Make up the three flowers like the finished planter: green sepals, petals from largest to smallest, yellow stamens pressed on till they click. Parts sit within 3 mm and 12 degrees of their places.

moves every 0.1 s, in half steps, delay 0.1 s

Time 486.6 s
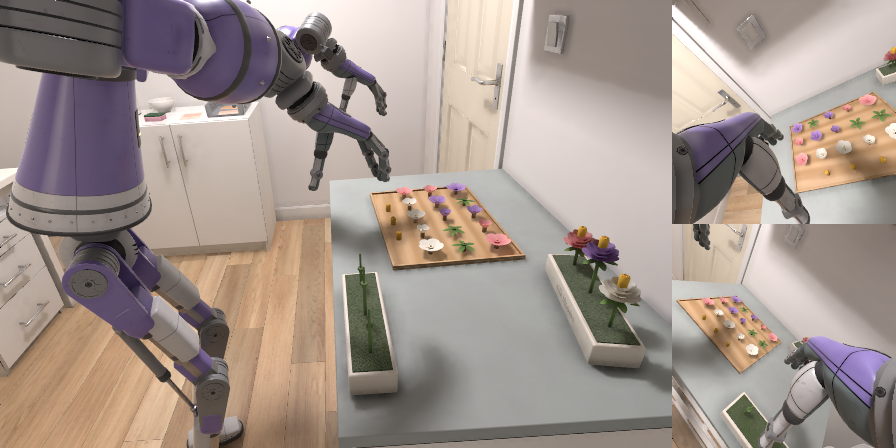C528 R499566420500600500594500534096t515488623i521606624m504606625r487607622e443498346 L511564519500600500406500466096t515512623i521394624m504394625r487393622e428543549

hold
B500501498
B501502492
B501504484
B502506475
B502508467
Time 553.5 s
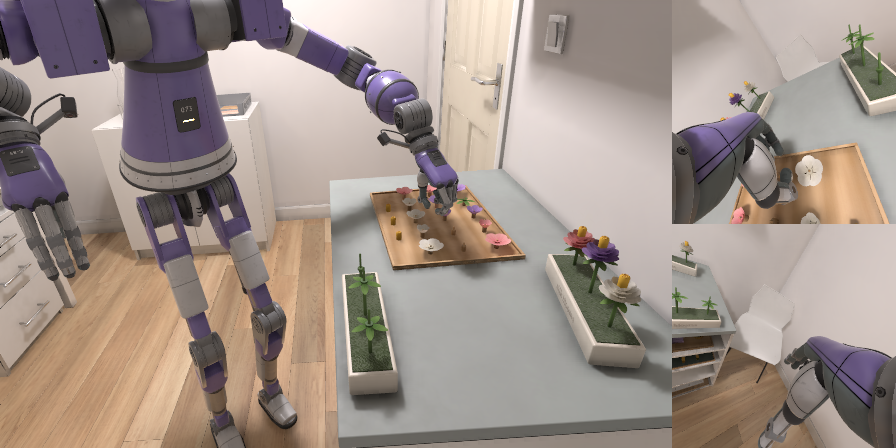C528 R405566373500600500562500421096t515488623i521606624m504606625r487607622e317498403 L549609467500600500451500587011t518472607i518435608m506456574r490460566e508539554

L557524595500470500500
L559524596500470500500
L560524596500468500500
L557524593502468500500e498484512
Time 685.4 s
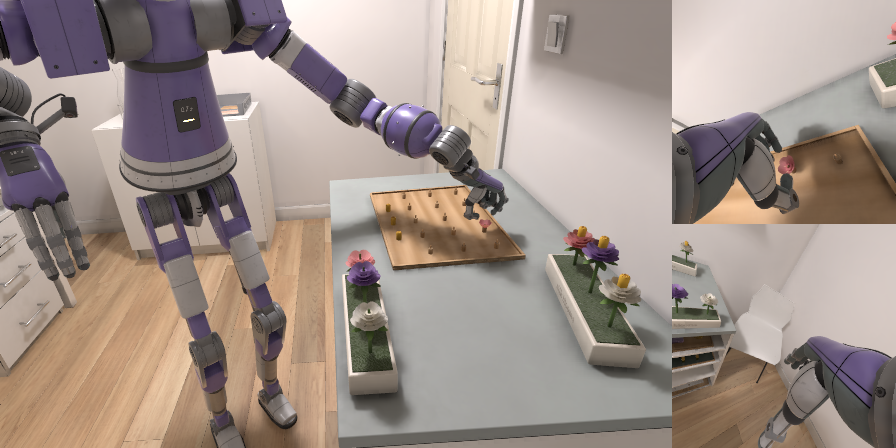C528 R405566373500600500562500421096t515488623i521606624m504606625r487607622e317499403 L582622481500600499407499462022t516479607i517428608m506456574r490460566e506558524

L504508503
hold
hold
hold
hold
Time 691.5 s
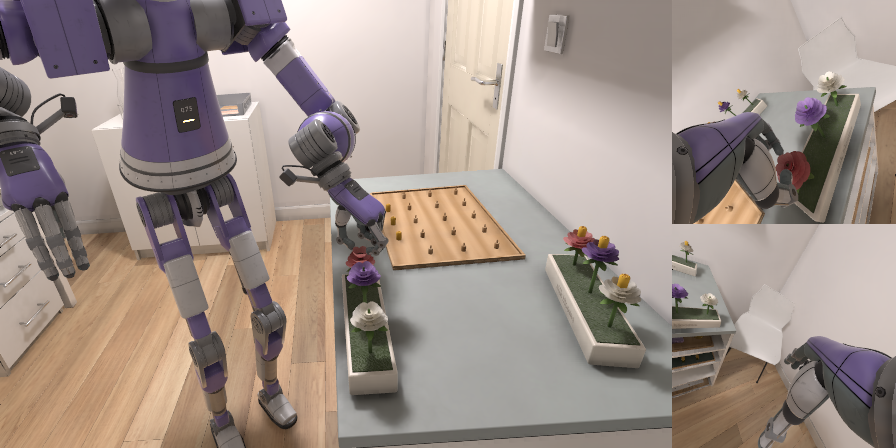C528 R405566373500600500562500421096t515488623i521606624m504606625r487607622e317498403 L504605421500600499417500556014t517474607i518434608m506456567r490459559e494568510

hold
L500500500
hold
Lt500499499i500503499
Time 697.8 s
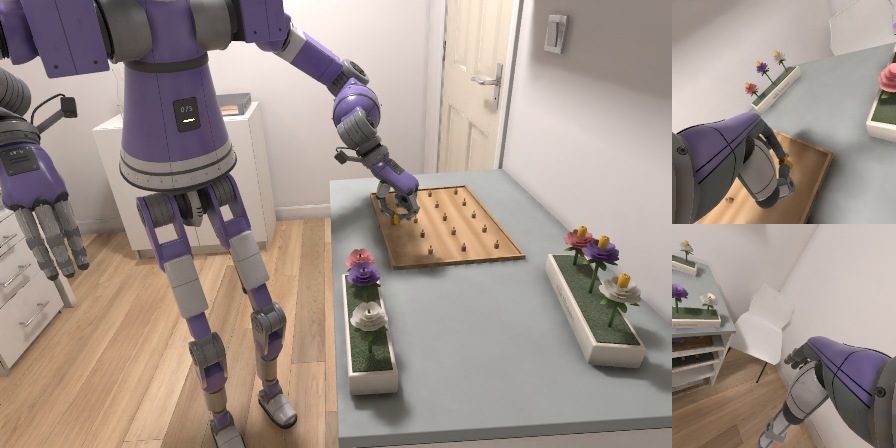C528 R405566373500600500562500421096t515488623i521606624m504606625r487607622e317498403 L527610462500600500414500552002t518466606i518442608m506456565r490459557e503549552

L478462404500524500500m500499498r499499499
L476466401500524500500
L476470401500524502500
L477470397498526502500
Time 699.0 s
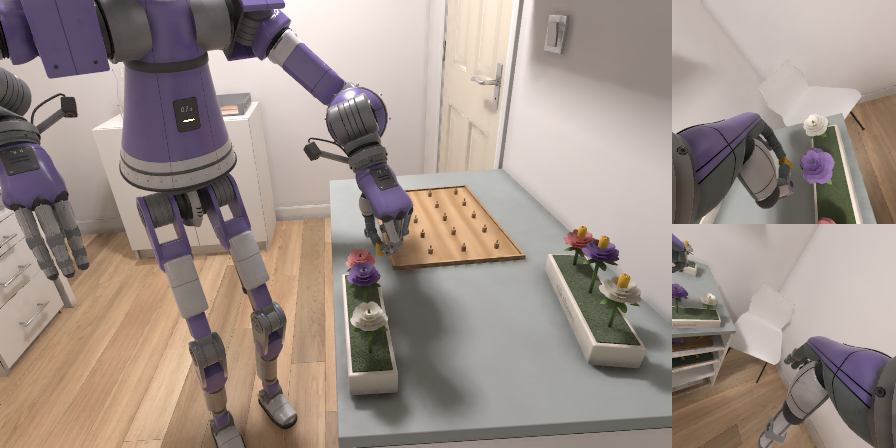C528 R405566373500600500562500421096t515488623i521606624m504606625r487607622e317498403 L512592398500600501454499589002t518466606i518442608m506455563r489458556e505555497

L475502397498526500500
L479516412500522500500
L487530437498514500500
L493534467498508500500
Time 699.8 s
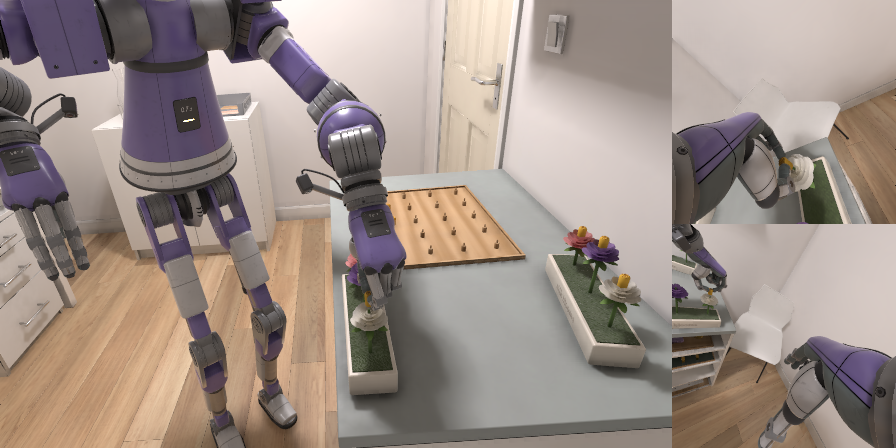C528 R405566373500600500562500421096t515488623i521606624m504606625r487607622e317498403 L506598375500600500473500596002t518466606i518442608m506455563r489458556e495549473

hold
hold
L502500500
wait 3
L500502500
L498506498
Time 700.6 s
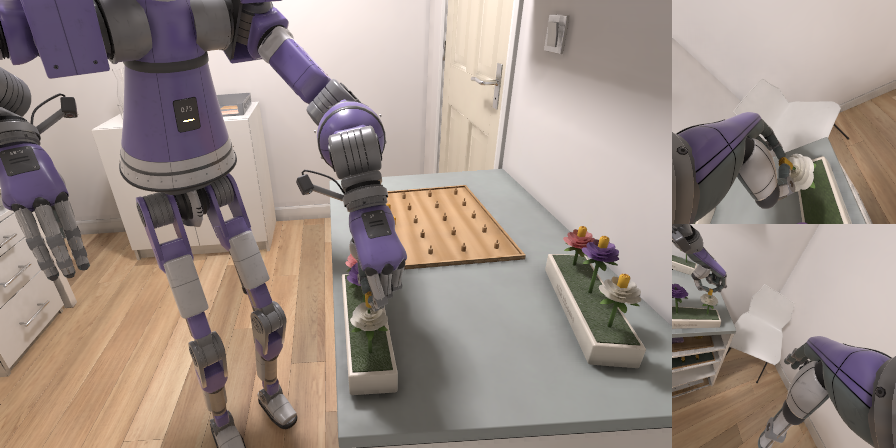C528 R405566373500600500562500421096t515488623i521606624m504606625r487607622e317498403 L506598375500600500473500596002t518466606i518442608m506455563r489458556e495549473

L496510497
L498512498
L500512500
L500512500
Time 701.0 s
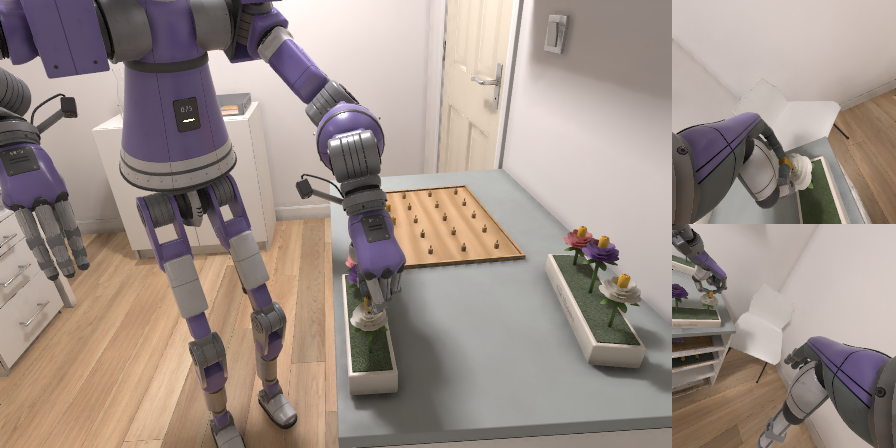C528 R405566373500600500562500421096t515488623i521606624m504606625r487607622e317498403 L506600375500600500473500596002t518466606i518442608m506455563r489458556e494550473

L500512500
L500508500
L500500500
hold
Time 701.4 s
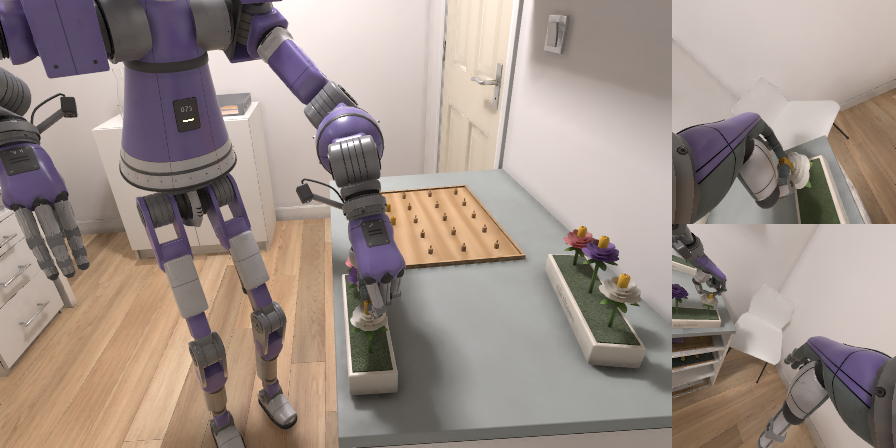C528 R405566373500600500562500421096t515488623i521606624m504606625r487607622e317498403 L506601375500600500473500596002t518466606i518442608m506455563r489458556e494550473

hold
hold
Lt500492497i502511494r500499500
hold
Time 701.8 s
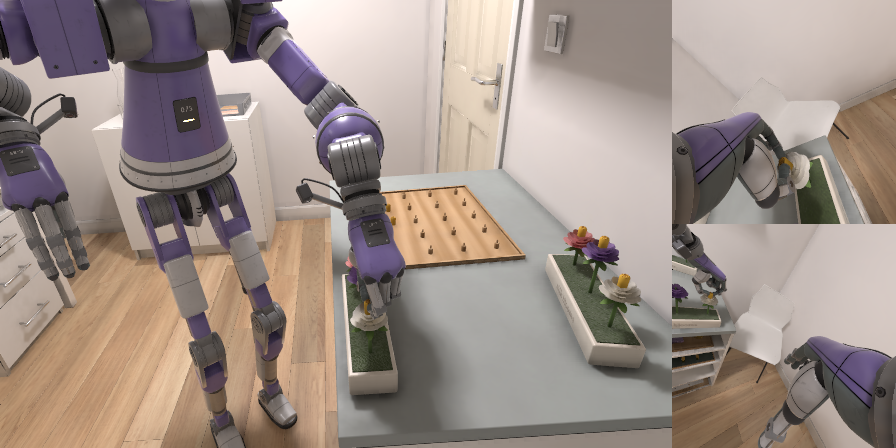C528 R405566373500600500562500421096t515488623i521606624m504606625r487607622e317498403 L506601375500600500473500596002t518466606i518442608m506455563r489458556e494550473

Lt501490496i503512492
L502504500t501486493i503515489
L502508500i503516489
L500510500t502485492
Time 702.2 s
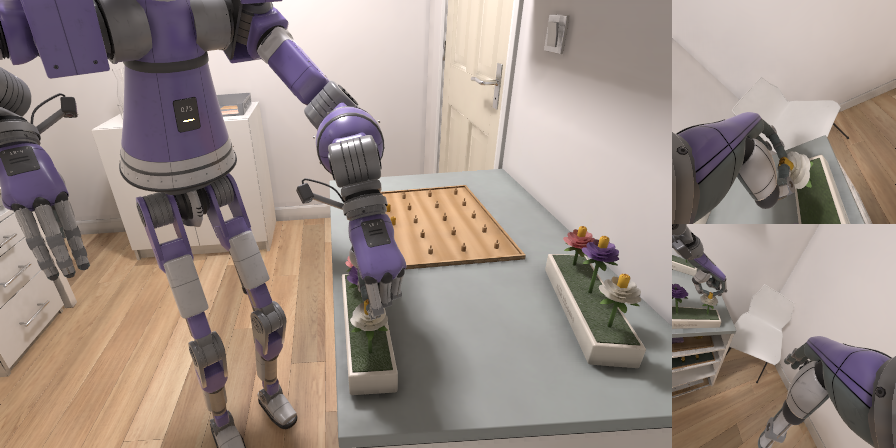C528 R405566373500600500562500421096t515488623i521606624m504606625r487607622e317498403 L506601375500600500473500596002t517466606i520443608m506455563r489457556e494550473

L500512500
L500514500t502485493
L500514500
L500518500
L502520500
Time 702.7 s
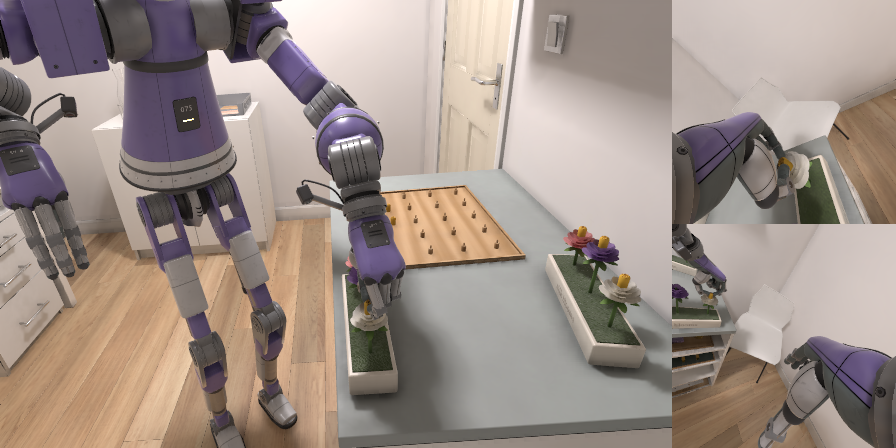C528 R405566373500600500562500421096t515488623i521606624m504606625r487607622e317498403 L506602375500600499473501596002t517466606i518443608m506455563r489457556e494550473

L502524500
L500502498t502484492i503516491
hold
L500502498500500500500
hold
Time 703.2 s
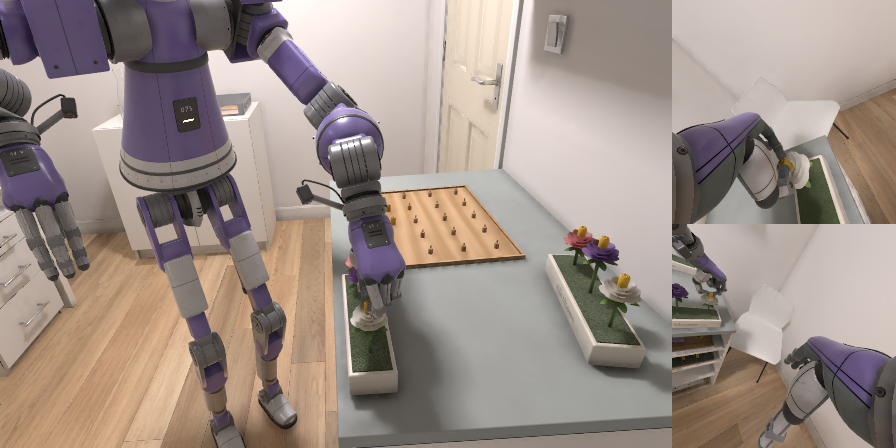C528 R405567373500600500562500421096t515488623i521606624m504606625r487607622e317498403 L506602375500600500473500596002t517467606i519443608m506455563r489457556e494550473

hold
hold
L500500500
L500498500
L500498500
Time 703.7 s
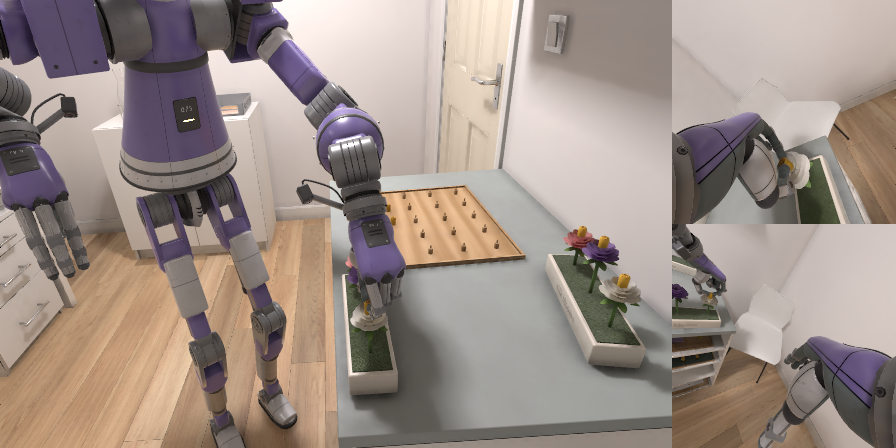C528 R405566373500600500562500421096t515488623i521606624m504606625r487607622e317498403 L506601375500600499473501596002t517467606i519443609m506455563r489457556e494550473

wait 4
Lt503479487i504520485
Lt502483491i502516489
Lt501494497i501506497
Lt500501500i501500500
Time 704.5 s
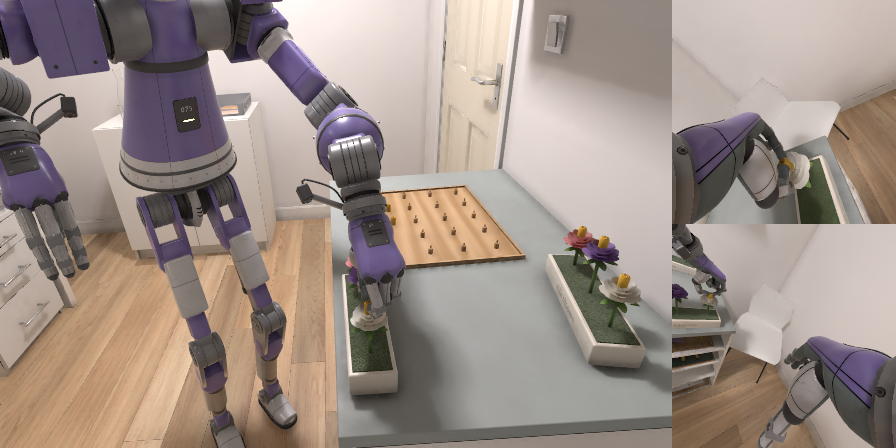C528 R405566373500600500562500421096t515488623i521606624m504606625r487607622e317498403 L506601375500600499473501596002t517466607i519443609m506455563r489457556e494550473

Lt500502500i500499500
Lt500502500i500498500
Lt500503500i500497499
Lt500505500i499493499m500500502r500501501
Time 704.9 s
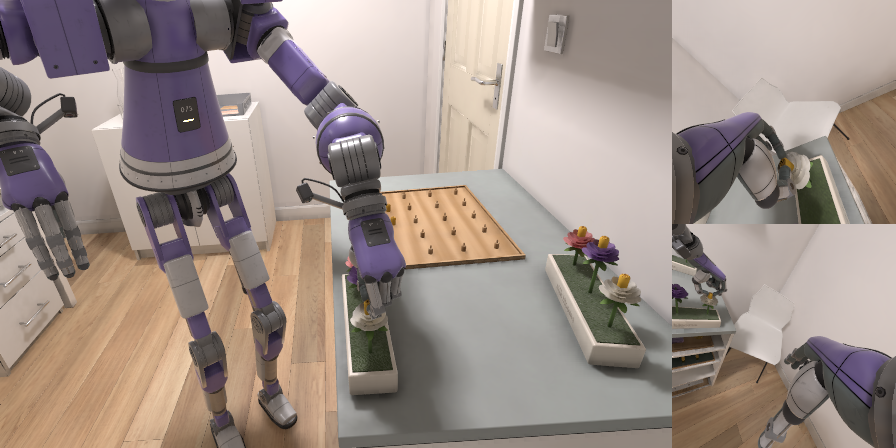C528 R405566373500600500562500421096t515488623i521606624m504606625r487607622e317498403 L506601375500600499473501596005t518468607i520442609m506455563r489457556e494550473

Lt499508500i498491499m500501506r500501505
Lt499504499m500502507r501503507
Lt500500499i499497499m500501507r501502507
L500498500m500500505
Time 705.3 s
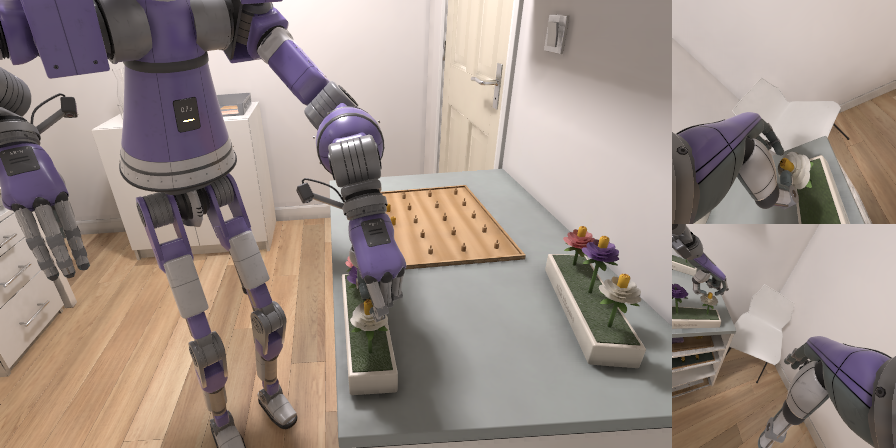C528 R405566373500600500562500421096t515488623i521606624m504606625r487607622e317498403 L506601375500600499473501596016t517476607i518433608m506457568r490458561e494550473

L500482502r500500503
L501466508500498500500m500499502
L505458531502492500500
L510464558502484500500
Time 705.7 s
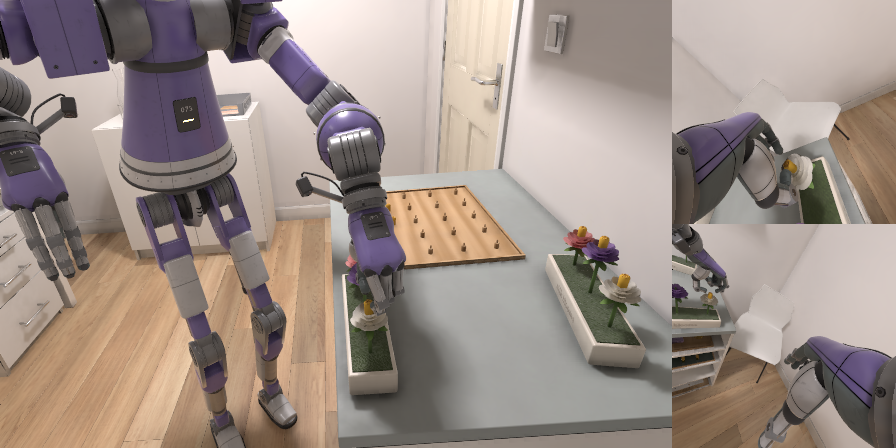C528 R405566373500600500562500421096t515488623i521606624m504606625r487607622e317498403 L506597375500600499472501596014t517474606i518432607m506457573r490460566e495550474

L518482586500478500500
L517502600500474500500
L519516606502474500500
L519522606502474500500
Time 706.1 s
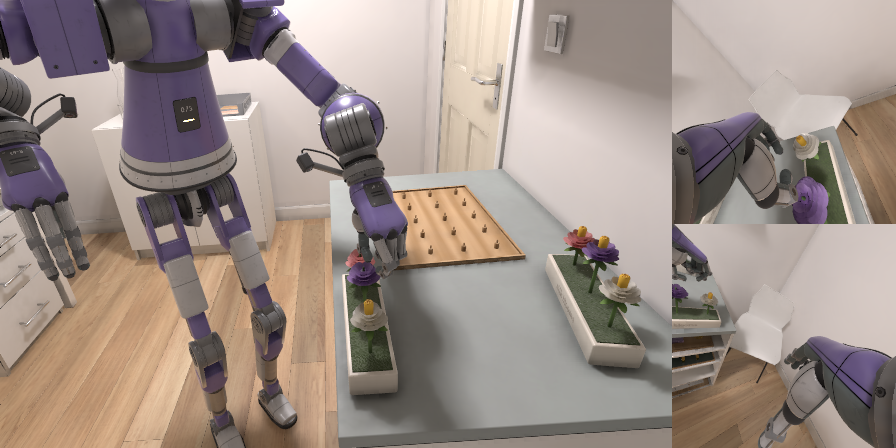C528 R405566373500600500562500421096t515488623i521606624m504606625r487607622e317498403 L509593391500600499458501591015t517474606i518432607m506456574r490460566e501555489

L519528604502474500500
L519530604500472500500e508512594
L519528604500472500500
L517528602502474500500
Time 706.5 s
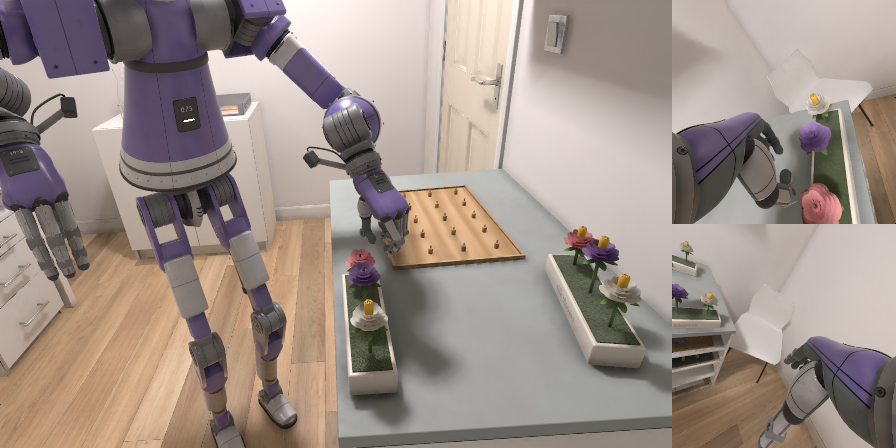C528 R405566373500600500562500421096t515488623i521606624m504606625r487607622e317498403 L513599414500600499441501581015t517474606i518432607m506456574r490460566e503560509

L517530604502474500500
L519528604502474500500
L519530606502474500500
L519530604502474500500
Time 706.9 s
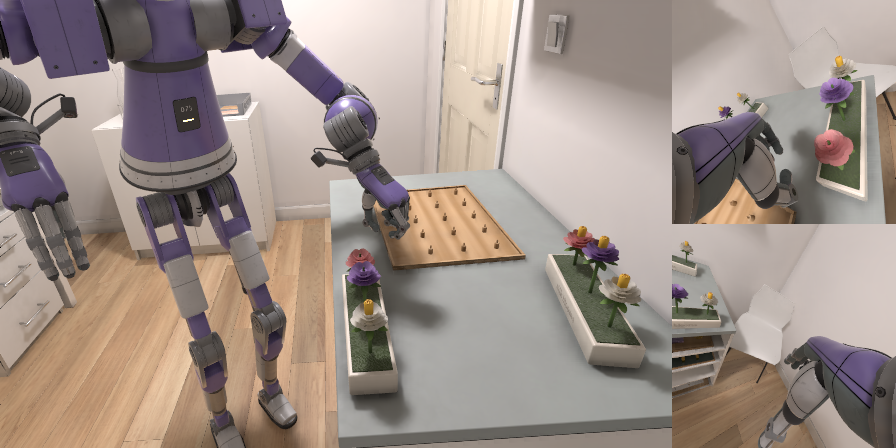C528 R405566373500600500562500421096t515488623i521606624m504606625r487607622e317498403 L516604433500600500428500570015t517474606i518432607m506456574r490460566e503560529

L519528602500472500500
L519528602500472500500
L517528604502474500500e497460574
L517528604502474500500e498452570
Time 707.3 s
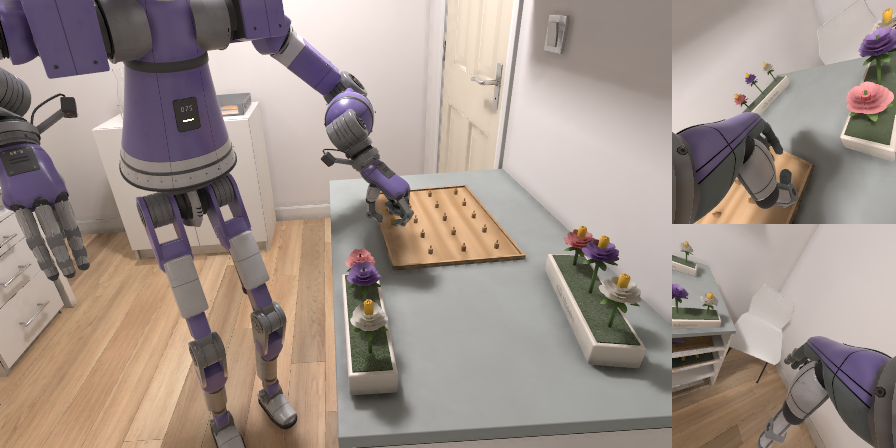C528 R405566373500600500562500421096t515488623i521606624m504606625r487607622e317498403 L521610458500600500415500552015t517474606i518432607m506456574r490460566e501555547

L519528602500474500500e495452564
L519528602500474500500e493450558
L517532604502474500500e496450552
L518528598502474498500
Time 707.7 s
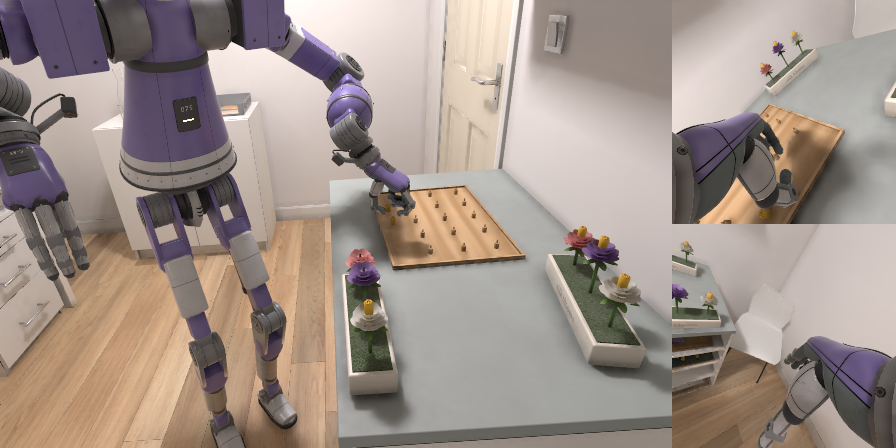C528 R405566373500600500562500421096t515488623i521606624m504606625r487607622e317498403 L525616480500600500406500535015t517474606i518432607m506456574r490460566e500544561

L514530583502478500500
L513526561500484500500
L507522533500492498500
L502516516500496498500
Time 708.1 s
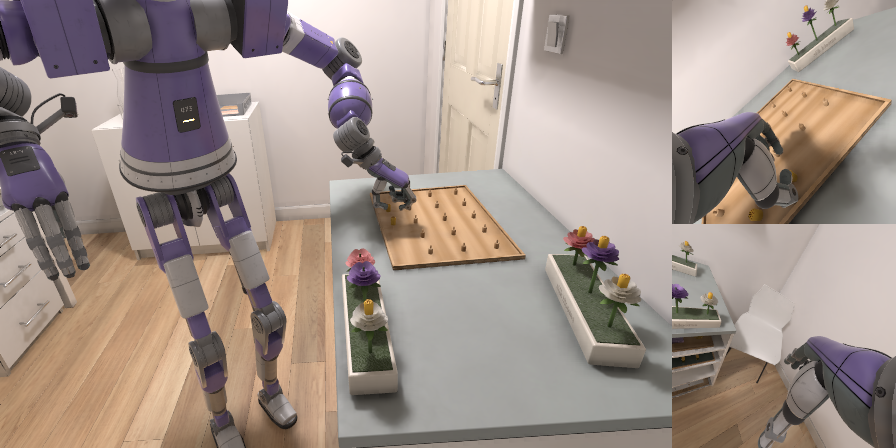C528 R405566373500600500562500421096t515488623i521606624m504606625r487607622e317499403 L528622496500600500402500521015t517474606i518432607m506456574r490460566e499537568

hold
hold
hold
hold
hold
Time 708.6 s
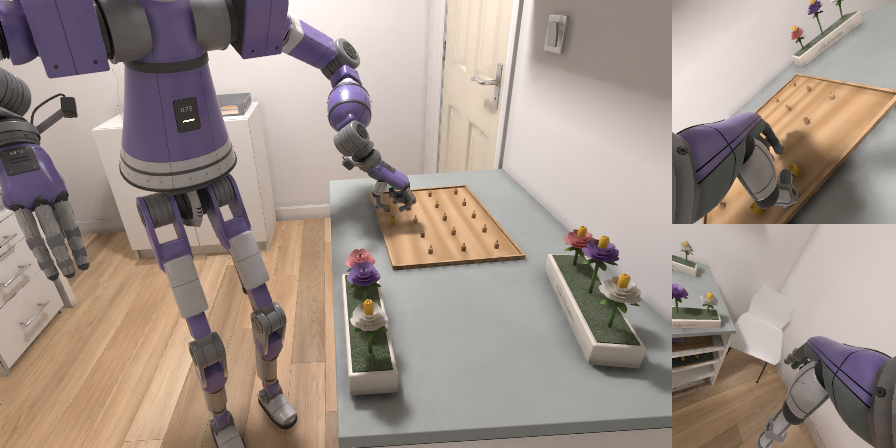C528 R405566373500600500562500421096t515488623i521606624m504606625r487607622e317499403 L528624499501600500402500518015t517474606i518432607m506456574r490460566e498537569

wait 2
L502512500
L504522499
L502528498
L500528500
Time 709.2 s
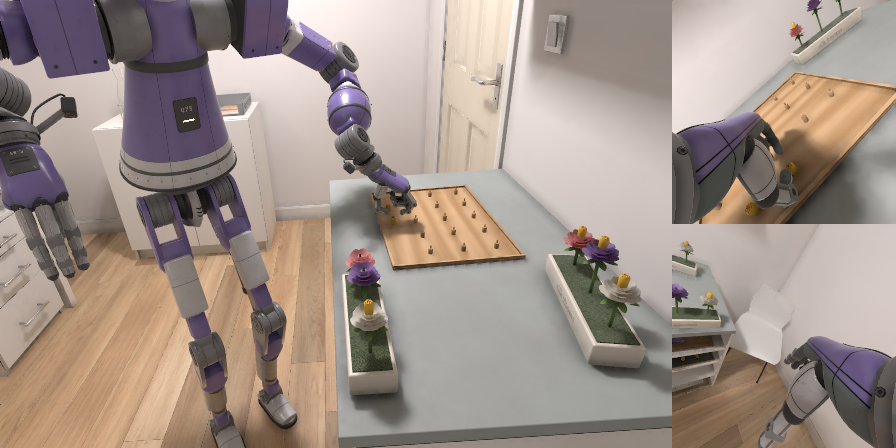C528 R405566373500600500562500421096t515488623i521606624m504606625r487607622e317499403 L529627499501600500402500518015t517474606i518432607m506456574r490460566e497539568

L500522502
L500514500
hold
hold
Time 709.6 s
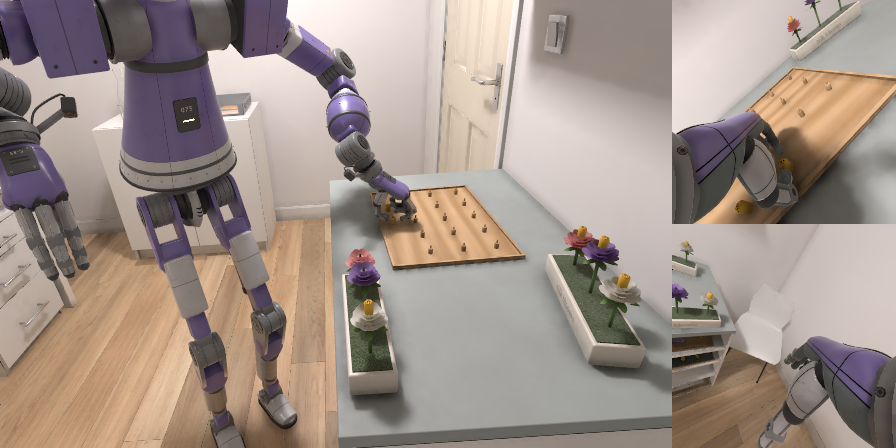C528 R405566373500600500562500421096t515488623i521606624m504606625r487607622e317499403 L529631499501600500402500518015t517474606i518432607m506456574r490460566e495543568

hold
Lt500495500i500505500
hold
Li500505500
Li500505500
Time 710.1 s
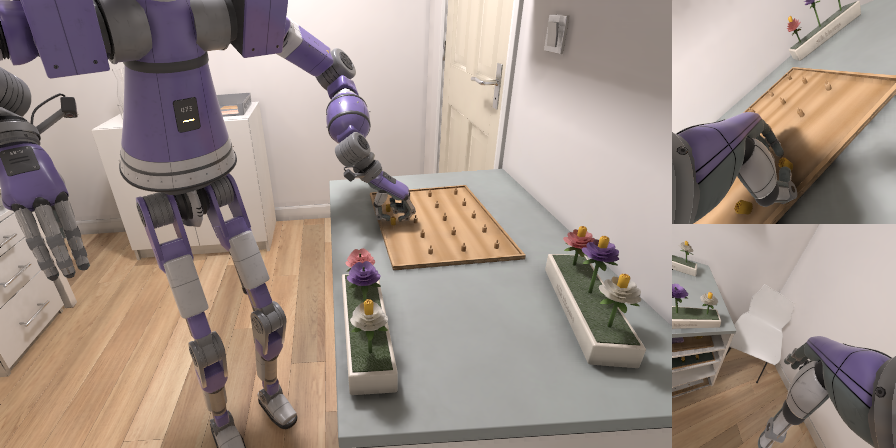C528 R405566373500600500562500421096t515488623i521606624m504606625r487607622e317499403 L529631499501600500402501518008t517470606i518436608m506456574r490460566e494543567

Li500505500
Lt500498500i500505500
Lt500497500i500505500
Lt500499500i500501500
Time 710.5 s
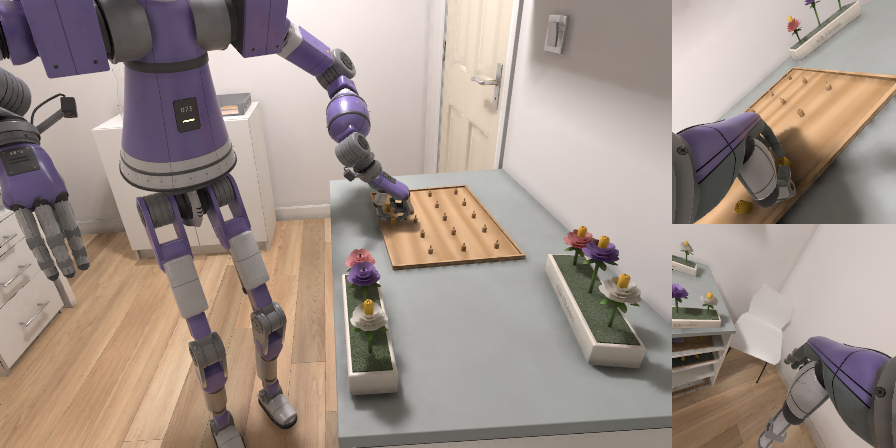C528 R405566373500600500562500421096t515488623i521606624m504606625r487607622e317499403 L529631499501600500402501518005t517468606i518441608m506456574r490460566e494543568

Lt501498499i501503498m500500499r500500499
Lt501494497i501506496m500500497r500500497
Lt501492496i502508495
Lm500500497r500500497
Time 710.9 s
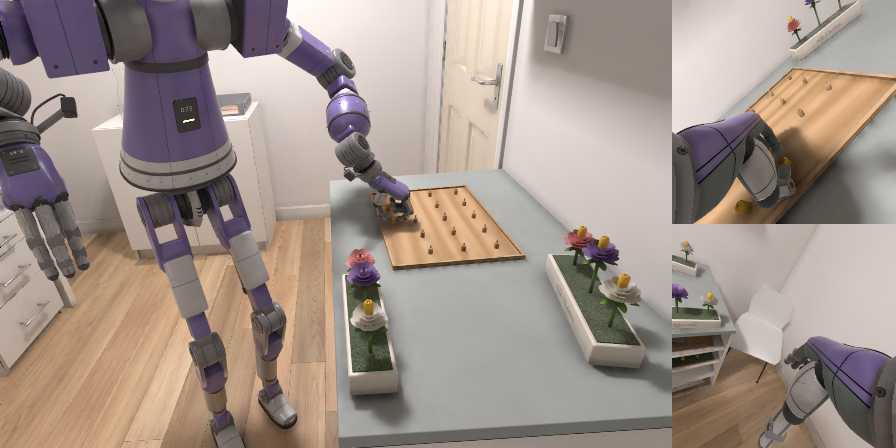C528 R405566373500600500562500421096t515488623i521606624m504606625r487607622e317499403 L529631499501600500402500518002t518467606i518442608m507456572r490459564e495543568

L500490498t501492496i502510495m500500497r500500497
L500474498m500500497
L498454486500504500500m500500497r500500497e524466500
L493434467502510500500m500500497
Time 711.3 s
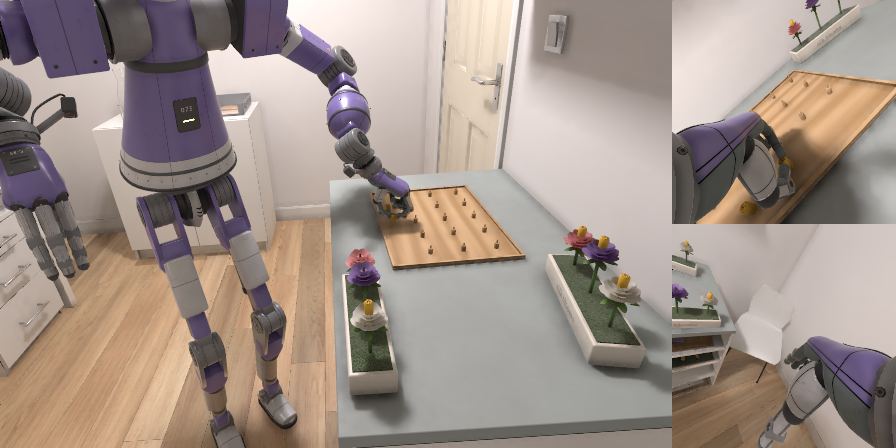C528 R405566373500600500562500421096t515488623i521606624m504606625r487607622e317499403 L529628499501600500402500518002t518466606i519442608m507456568r490459561e495542568

L488424444502516502500m500500497r500499497
L481430422500522502500
L479442408500528500500m500500497r500499498
L478456404500530500500
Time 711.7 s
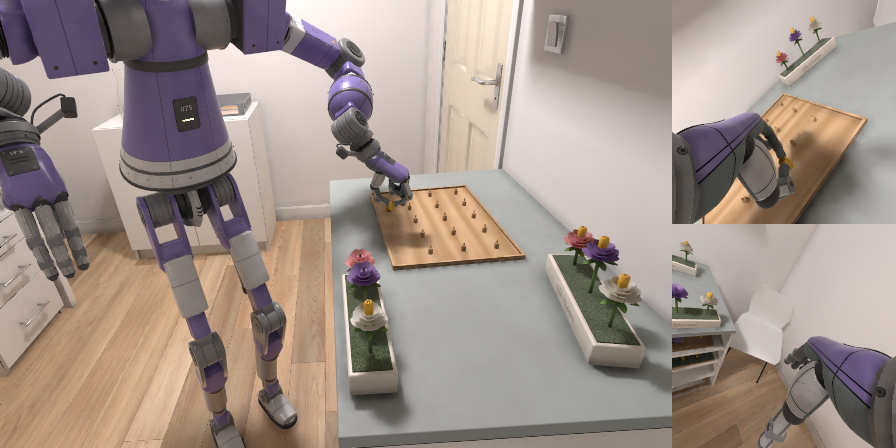C528 R405566373500600500562500421096t515488623i521606624m504606625r487607622e317498403 L526613485500600501405500531002t518466606i519442608m507456565r490459557e501537565

L479464400500530500500m500499498r500499499
L477468395500532502500
L475472395500532502500
L475476395498530500500
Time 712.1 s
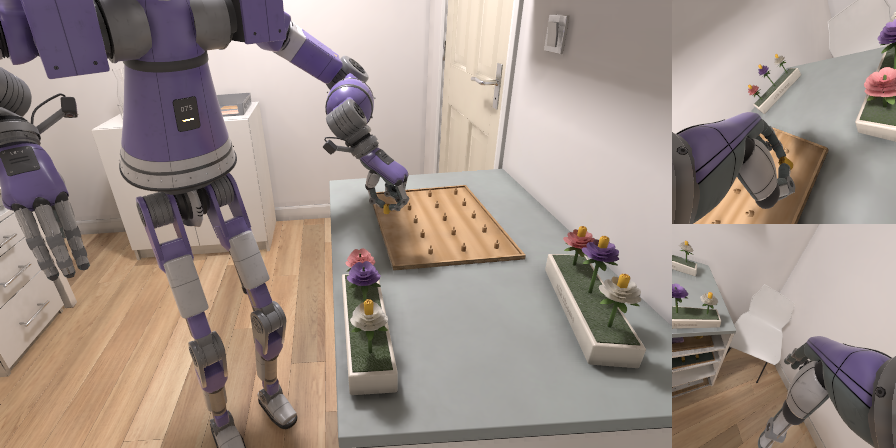C528 R405566373500600500562500421096t515488623i521606624m504606625r487607622e317498403 L521605464500600501415499552002t518466606i519442608m507455563r490458556e503547554

L476478393498532500500
L477478395500532500500
L476476393500532500500e514522409
L476476393498532500500
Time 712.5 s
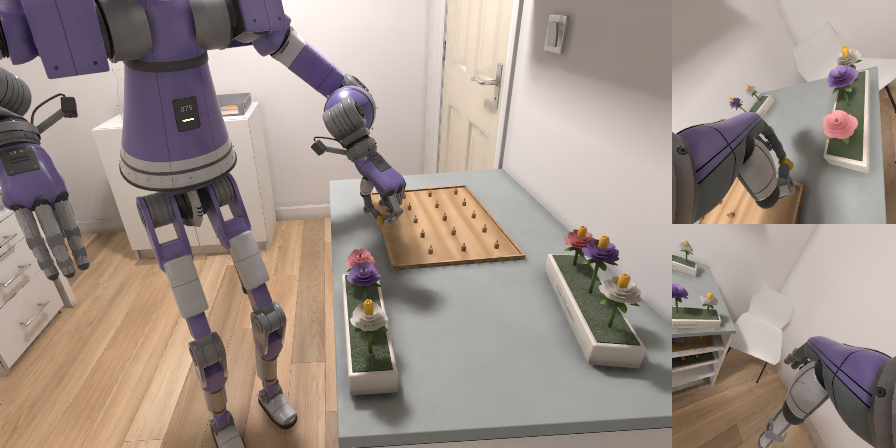C528 R405566373500600500562500421096t515488623i521606624m504606625r487607622e317498403 L516601442500600501429499570002t518466606i519442608m507455563r490457556e504556537

L477476394498532502500
L477476395500530502500
R500500500 L476478393500530500500
L477478397498530500500
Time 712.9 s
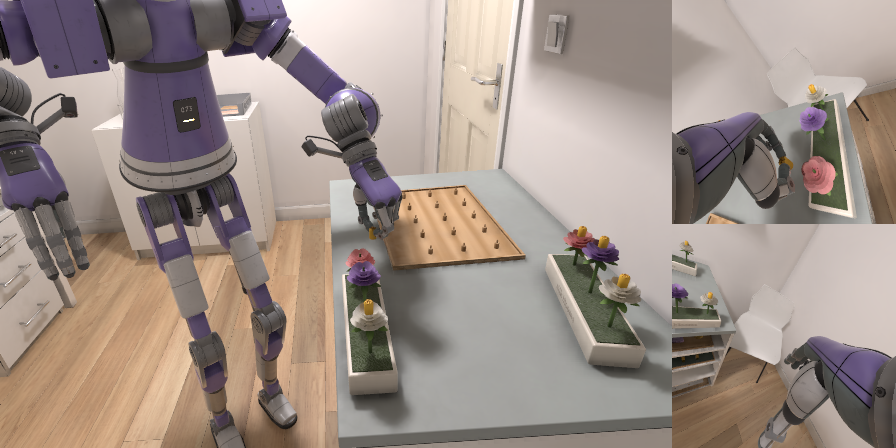C528 R405566373500600500562500421096t515488623i521606624m504606625r487607622e317499403 L510596419500600501447499585002t518466606i519442608m507455563r490457556e505558516

L479484408498528500500
L482492420498524500500
L488500446500516500500
L492506471500510500500
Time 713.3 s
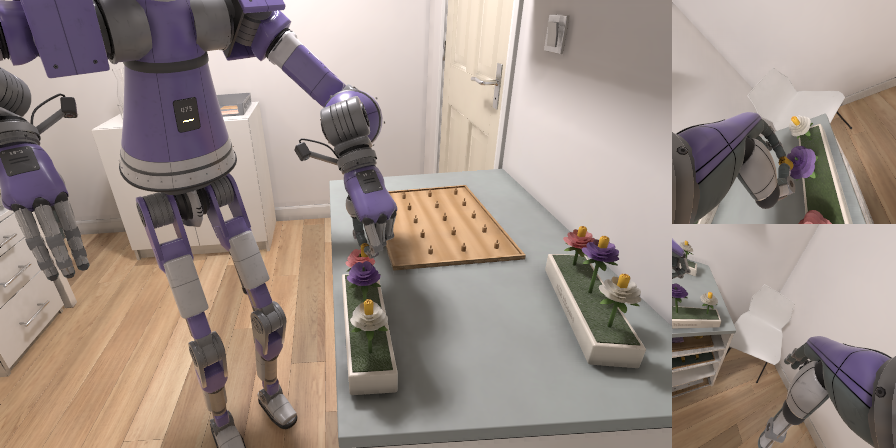C528 R405566373500600500562500421096t515488623i521606624m504606625r487607622e317499403 L506593400500600501464499593002t518466606i519442608m507455563r490457556e504557498

L498508490
hold
hold
hold
L500500500
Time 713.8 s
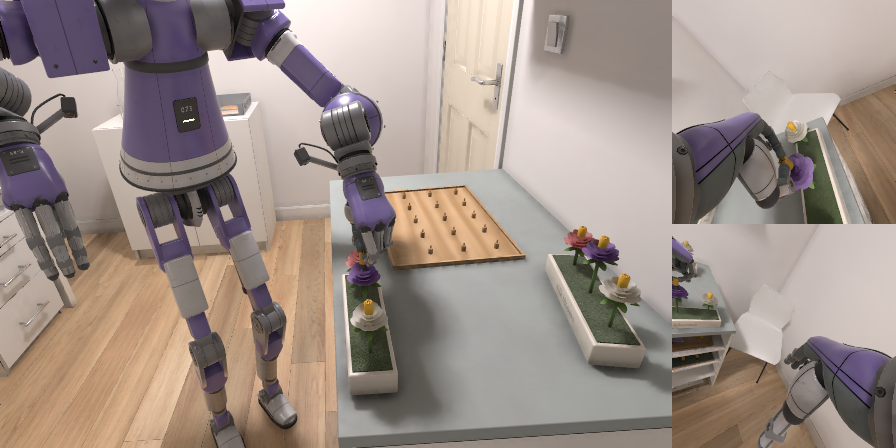C528 R405566373500600500562500421096t515488623i521606624m504606625r487607622e317499403 L505594398500600501467499594002t518466606i519442608m507455563r490457556e503556495

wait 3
L500502500498500500500
L500508498
L500512498498500500500
L498512500
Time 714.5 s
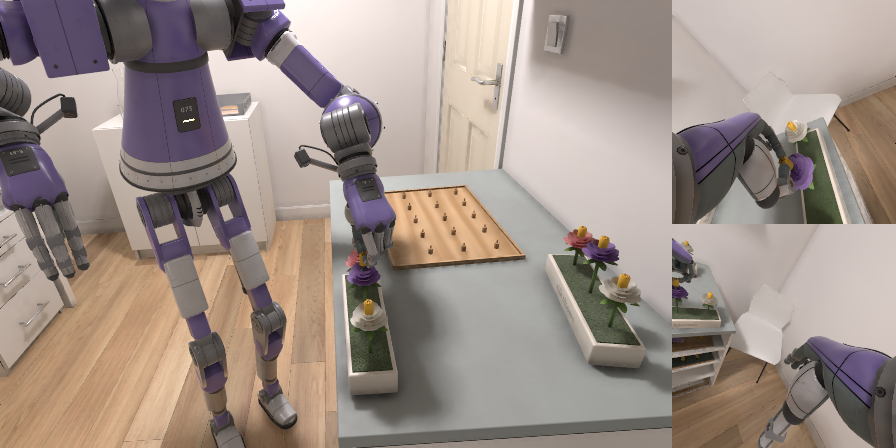C528 R405566373500600500562500421096t515488623i521606624m504606625r487607622e317499403 L506595398501600500467500594002t518466606i519442608m507455563r490457556e503557495

L500512500
L500512500
L500510500
L500506500
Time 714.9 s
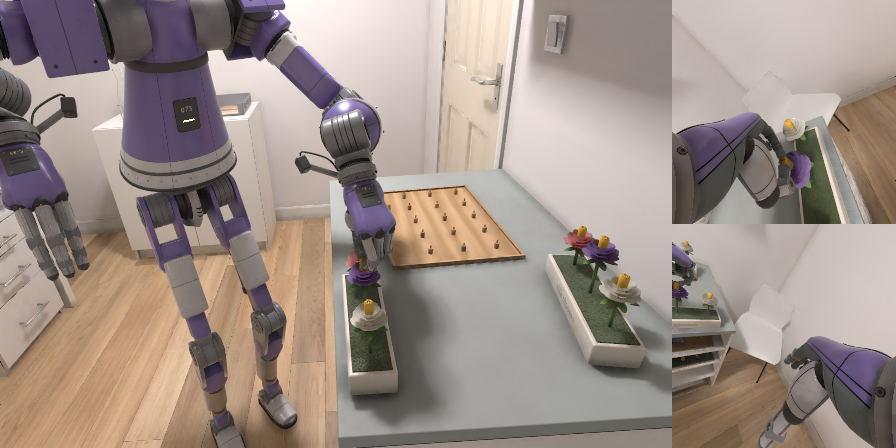C528 R405566373500600500562500421096t515488623i521606624m504606625r487607622e317499403 L505598398501600500467500594002t518466606i519442608m507455563r490457556e502557495

L500504500
hold
L500500500
hold
hold
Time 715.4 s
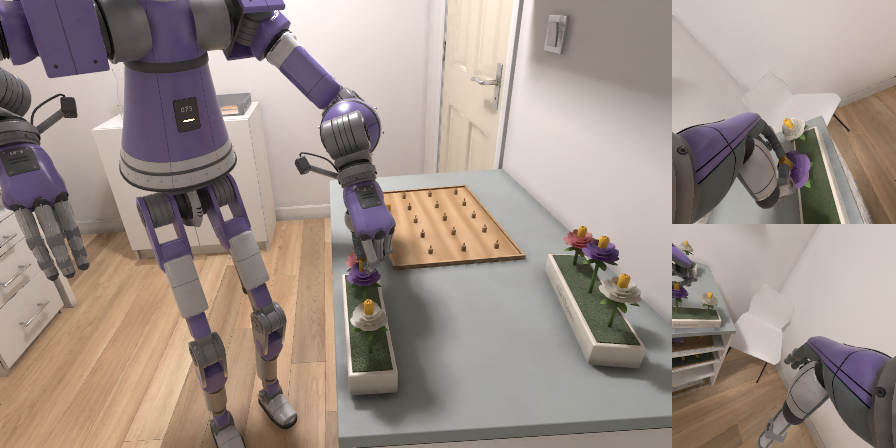C528 R405566373500600500562500421096t515488623i521606624m504606625r487607622e317499403 L505598398501600500467501594002t518466606i519442608m507455563r490457556e502558495

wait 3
L500502500t501489495i502513492
L500504500t502487494i503515490
L500506500t502486493i503516490
L500510500
L500512500
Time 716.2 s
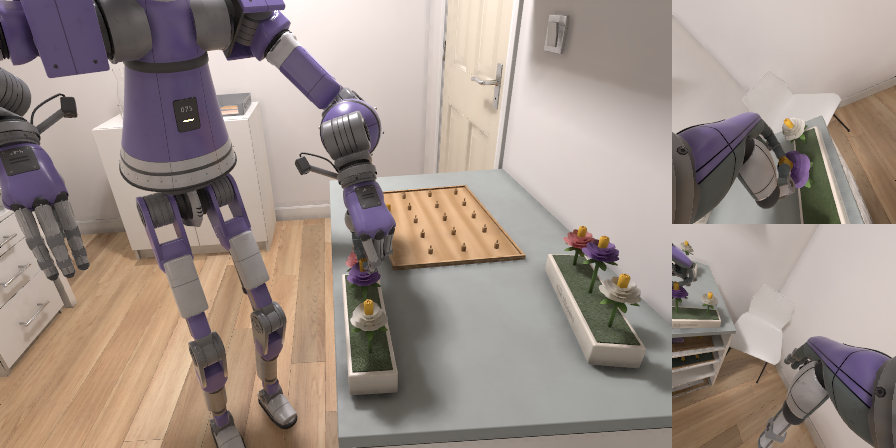C528 R405566373500600500562500421096t515488623i521606624m504606625r487607622e317499403 L505598398501600499467501594002t518466606i518442608m507455563r490457556e502558496

L500514500
L500516500
L500518500
L500522500
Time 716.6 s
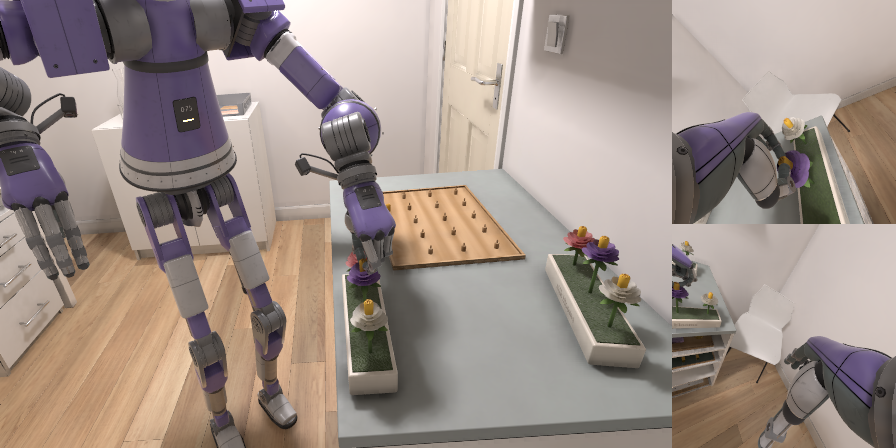C528 R405566373500600500562500421096t515488623i521606624m504606625r487607622e317499403 L505598398501600499467501594002t518466605i518442607m507455563r490457556e501558496

L500524500
L500502498502500500500t501485493i503515492
hold
L500502498
hold
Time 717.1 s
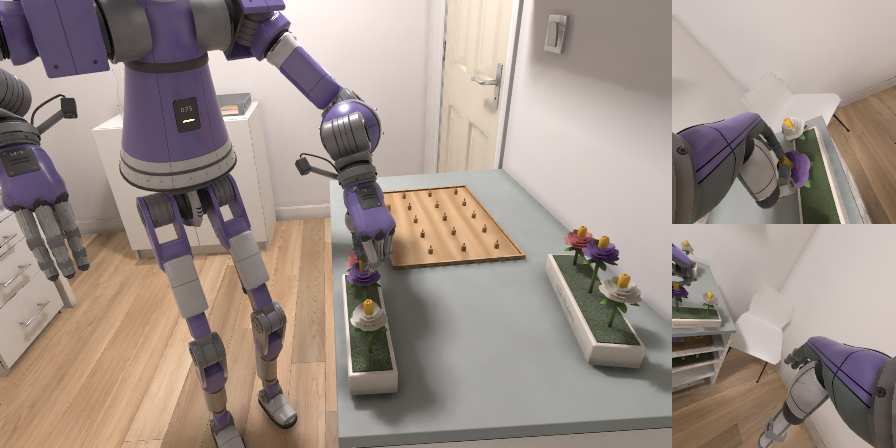C528 R405567373500600500562500421096t515488623i521606624m504606625r487607622e317499403 L505598398500600499467501594002t518466606i519443608m507455563r490457556e502558496

hold
hold
L500500500
L500496500
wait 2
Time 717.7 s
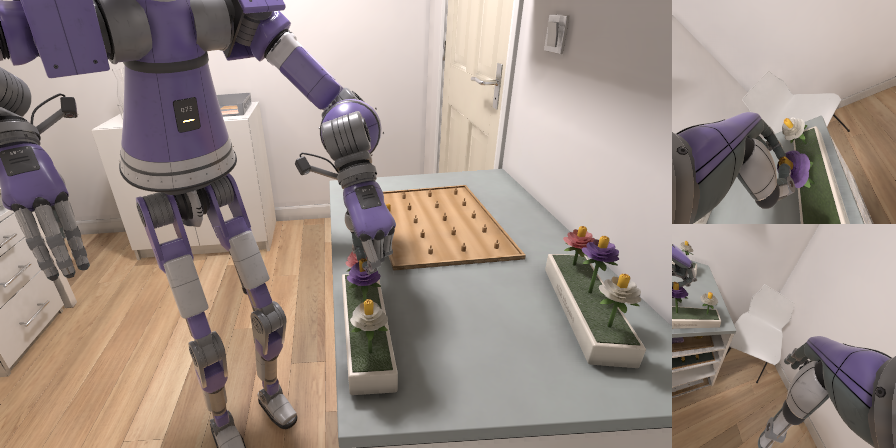C528 R405566373500600500562500421096t515488623i521606624m504606625r487607622e317499403 L505598398501600499467501594002t518466606i519443608m507455563r490457556e502558496

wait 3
Lt502480487i504519486
L500500500t502484491i503516490
Lt501494497i501506497
Lt500501500i500499500
Lt500502500
Lt500502500i500498500
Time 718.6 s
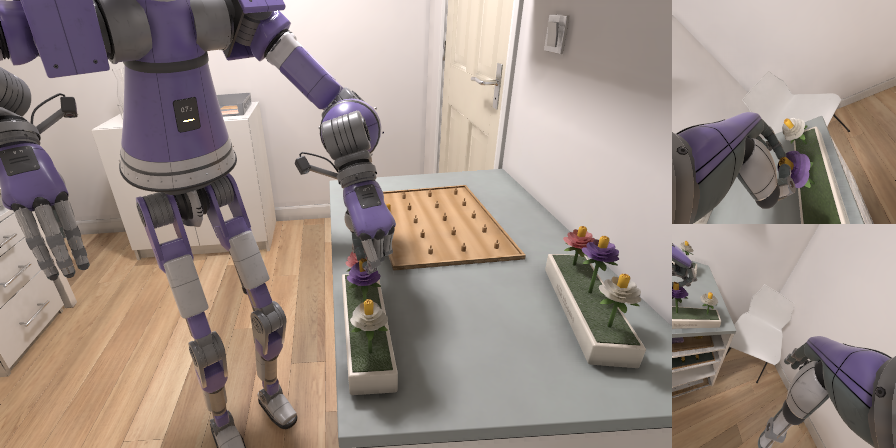C528 R405566373500600500562500421096t515488623i521606624m504606625r487607622e317499403 L505598398501600499467501594003t518467606i519442609m507455563r490457556e502558496

Lt500503500i500498499
Lt500505500i499493499m500501502r500501501
Lt499508500i499492499m500501506r500501505
Lt499504500m500502507r500501505
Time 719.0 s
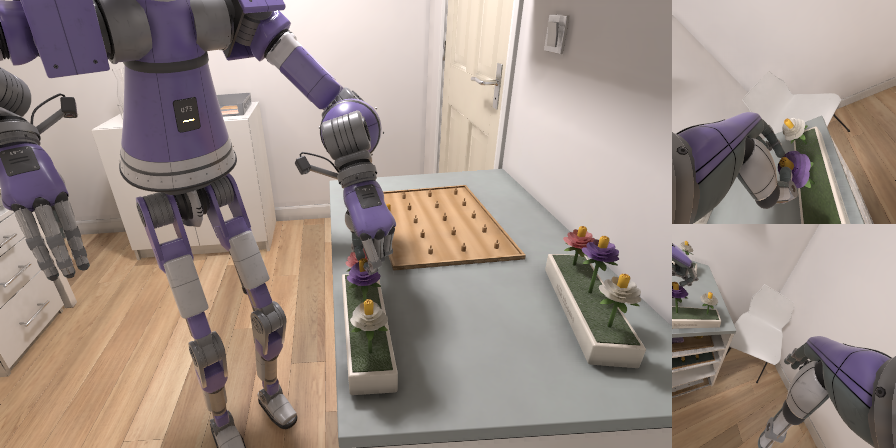C528 R405566373500600500562500421096t515488623i521606624m504606625r487607622e317499403 L505598398501600499467501594011t518472607i518437608m507456564r490458557e502558496

Lt499500500m500501507r500501506
L500498500t500498500m500500506r500501505
L499484504r500501504
L502470512500496500500
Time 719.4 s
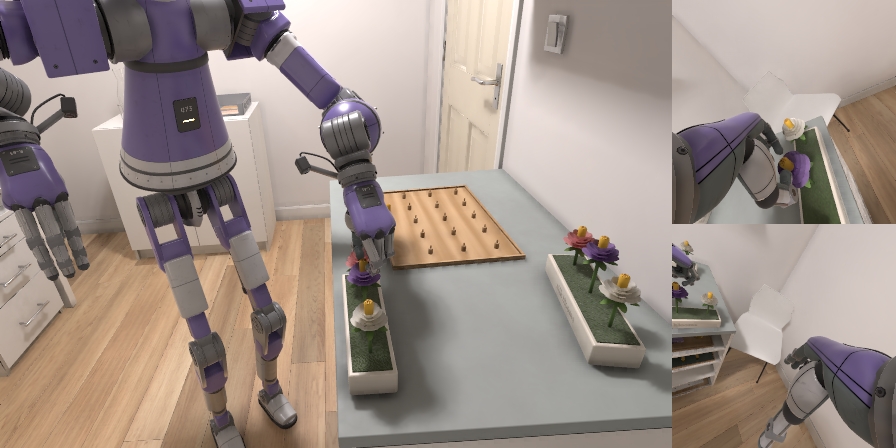C528 R405566373500600500562500421096t515488623i521606624m504606625r487607622e317499403 L505598398501600499467501594014t517474607i518432608m507457572r490459564e502558496

L508474542500488500500
L512488571500482500500
L516506593500478500500
L519520606502474500500
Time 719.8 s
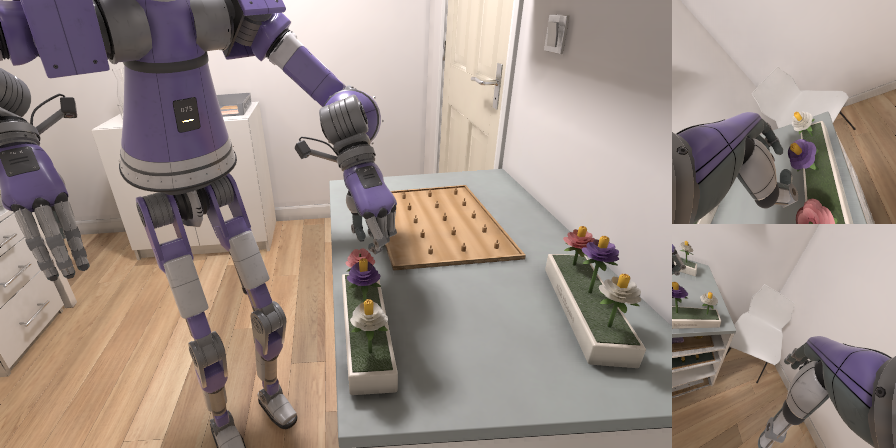C528 R405566373500600500562500421096t515488623i521606624m504606625r487607622e317499403 L507593408501600499458501591014t517474607i518432608m507457574r490460566e504558503

L520528610502474500500
L518528608500474500500
L520530610500472500500
L520530610502472500500e497478599
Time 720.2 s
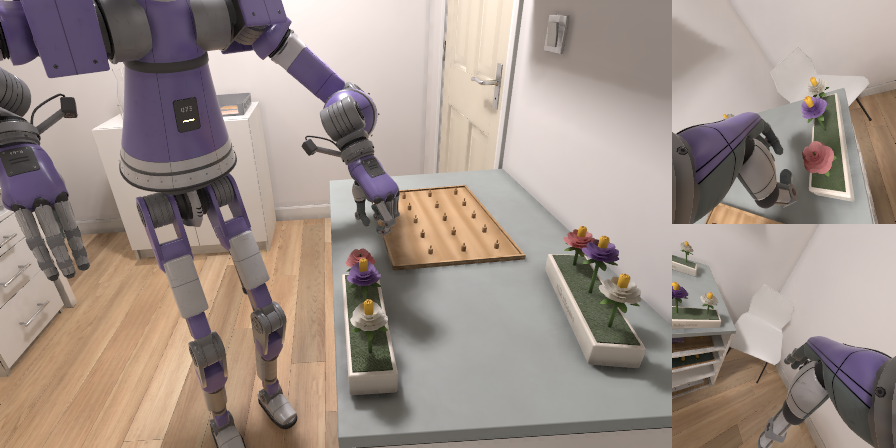C528 R405566373500600500562500421096t515488623i521606624m504606625r487607622e317499403 L511598431501600499441501581014t517474607i518432608m507457574r490460566e504559524

L518530608502474500500
L519530606502474500500
L518530608502472500500
L520528610500472500500
